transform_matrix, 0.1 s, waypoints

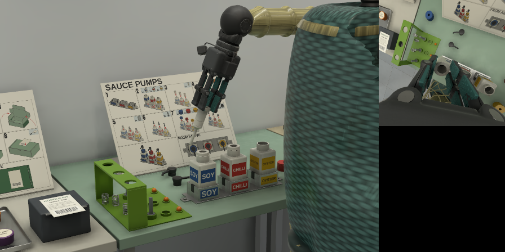R 562 71 260, 15 32 -94, 12 -95 -30, 31. Camera -858 918 660, 84 -47 -27, -49 -87 -1
matrix: 0.981 0.118 0.153 0.562 0.064 -0.946 0.317 0.071 0.183 -0.301 -0.936 0.260; gripper: 0.031

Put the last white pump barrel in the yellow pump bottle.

matrix: 0.998 0.029 0.055 0.541 0.024 -0.996 0.089 -0.054 0.057 -0.088 -0.994 0.270; gripper: 0.000
